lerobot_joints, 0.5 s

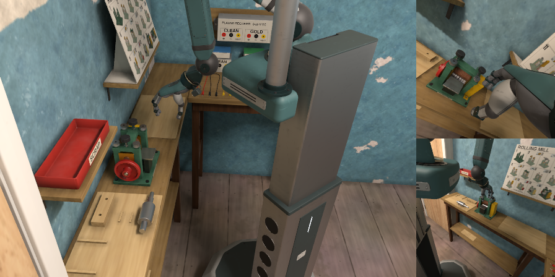R joints -43 47 143 -52 1, 328 268 222, 6 7 -100, 74 66 9, 59, tips 15 10 124, 23 84 125, 6 84 125. Torso joints 936. Base. Camera -622 808 890, 65 -49 -58, -59 -81 2
{"j1.pos": -42.7, "j2.pos": 46.7, "j3.pos": 143.5, "j4.pos": -52.2, "j5.pos": 1.1, "grip.pos": 61, "thumb_x.pos": 15.3, "thumb_y.pos": 9.8, "thumb_z.pos": 124.4, "index_x.pos": 23.4, "index_y.pos": 83.8, "index_z.pos": 125.4, "middle_x.pos": 6.0, "middle_y.pos": 83.8, "middle_z.pos": 125.2, "t1.pos": 935.5, "forward.pos": 0.0, "left.pos": 0.0, "turn_left.pos": 0.0}

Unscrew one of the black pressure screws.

{"j1.pos": -46.2, "j2.pos": 47.1, "j3.pos": 136.4, "j4.pos": -45.3, "j5.pos": 13.1, "grip.pos": 49, "thumb_x.pos": 15.3, "thumb_y.pos": 15.8, "thumb_z.pos": 124.4, "index_x.pos": 23.4, "index_y.pos": 76.7, "index_z.pos": 125.4, "middle_x.pos": 6.0, "middle_y.pos": 76.7, "middle_z.pos": 125.2, "t1.pos": 935.5, "forward.pos": -0.6, "left.pos": 0.0, "turn_left.pos": 0.0}
